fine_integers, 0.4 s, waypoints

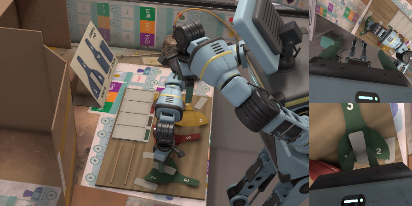R 463 -44 810, -1 1 -100, 58 82 0, 35. L 433 69 1326, 0 0 -100, 0 -100 0, 110. Base. Camera 735 1190 2251, -13 -75 -65, -99 16 3
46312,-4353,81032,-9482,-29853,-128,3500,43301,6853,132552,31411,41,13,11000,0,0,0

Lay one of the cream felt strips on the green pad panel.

46299,-4379,80015,-9517,-29843,-130,3071,43302,6863,132549,31408,42,11,11000,-12,-1,1
